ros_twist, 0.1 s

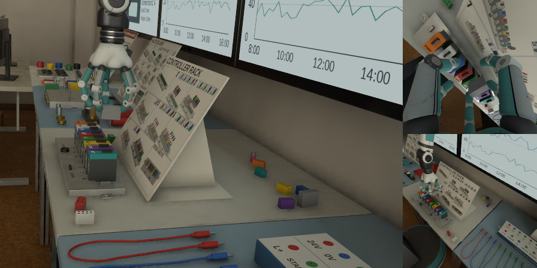R 295 7 927, 0 -1 -100, 4 -100 1, 74, tips 0 -44 147, 42 -14 146, 28 36 147, -28 36 147, -42 -14 146. Base. Camera 124 -1185 1160, 32 92 -24, 95 -31 9

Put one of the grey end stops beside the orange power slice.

twist: {linear: {x: -0.043, y: 0.237, z: -0.023}, angular: {x: -0.03, y: -0.01, z: -0.07}}
gripper: {position: 0.059}
thumb: {thumb_x: 0.000, thumb_y: 0.000, thumb_z: 0.000}
index: {index_x: 0.000, index_y: 0.000, index_z: 0.000}
middle: {middle_x: -0.011, middle_y: 0.010, middle_z: -0.010}
ring: {ring_x: 0.000, ring_y: 0.000, ring_z: 0.000}
little: {little_x: 0.000, little_y: 0.000, little_z: 0.000}
cmd_vel: {linear: {x: 0.000, y: 0.000}, angular: {z: 0.00}}
